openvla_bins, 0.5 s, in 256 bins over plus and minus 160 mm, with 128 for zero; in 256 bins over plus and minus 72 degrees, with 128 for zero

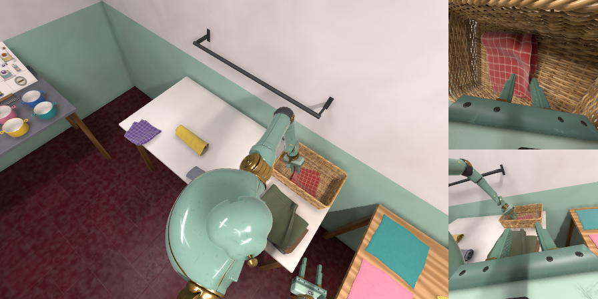R 341 449 857, 40 -64 65, 91 38 -17, 48. L 446 132 1372, 32 72 61, -70 -26 67, 31. Base. Camera 1288, 6 -51 -86

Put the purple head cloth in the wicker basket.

128 128 128 128 128 128 112 123 112 113 131 125 130 78 128 128 128
